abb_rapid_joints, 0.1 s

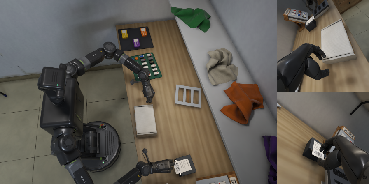R joints 50 61 -67 93 17 -31 63, 591 -349 942, 41 1 -91, 91 3 41, 21, tips 16 30 123, 23 66 125, 6 65 124, -10 40 66, -21 39 59. L joints 79 42 -94 82 109 -48 -44, 517 149 939, 0 1 -100, -30 95 1, 37, tips 15 -21 124, 24 -73 125, 6 -73 125, -9 -40 66, -21 -39 59. Torso joints 374. Base. Camera 336 -469 2234, 9 46 -88, 99 -12 3
T_ROB_R: MoveAbsJ [49.9,60.7,-67.2,92.6,16.8,-31.2,63.3], vmax, fine, tool0;
T_ROB_R: g_MoveTo 20.6;
T_ROB_R: Set_thumb [15.6,30.3,122.9];
T_ROB_R: Set_index [23.1,66.4,124.8];
T_ROB_R: Set_middle [6.2,65.4,124.0];
T_ROB_R: Set_ring [-9.7,40.5,65.7];
T_ROB_R: Set_little [-20.9,39.2,59.0];
T_ROB_L: MoveAbsJ [79.1,42.2,-94.4,81.6,108.6,-47.7,-44.0], vmax, fine, tool0;
T_ROB_L: g_MoveTo 37.4;
T_ROB_L: Set_thumb [15.0,-20.5,124.0];
T_ROB_L: Set_index [23.6,-72.8,125.2];
T_ROB_L: Set_middle [6.4,-73.0,124.9];
T_ROB_L: Set_ring [-9.5,-40.3,66.0];
T_ROB_L: Set_little [-20.8,-39.1,59.3];
Set_torso [374.1];
Set_base [0.0,0.0,0.0];

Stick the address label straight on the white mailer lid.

T_ROB_R: MoveAbsJ [43.8,59.1,-58.2,92.8,19.3,-32.6,56.5], vmax, fine, tool0;
T_ROB_R: g_MoveTo 16.2;
T_ROB_R: Set_thumb [15.6,36.3,121.9];
T_ROB_R: Set_index [23.2,63.4,123.8];
T_ROB_R: Set_middle [6.1,62.4,123.0];
T_ROB_R: Set_ring [-9.7,40.5,63.7];
T_ROB_R: Set_little [-20.9,39.2,58.0];
T_ROB_L: MoveAbsJ [79.2,42.3,-94.4,81.7,108.6,-47.8,-43.9], vmax, fine, tool0;
T_ROB_L: g_MoveTo 38.1;
T_ROB_L: Set_thumb [15.1,-19.8,123.8];
T_ROB_L: Set_index [23.6,-72.7,125.2];
T_ROB_L: Set_middle [6.3,-73.1,124.8];
T_ROB_L: Set_ring [-9.5,-40.3,65.9];
T_ROB_L: Set_little [-21.3,-39.3,58.6];
Set_torso [373.1];
Set_base [-0.1,0.0,0.0];
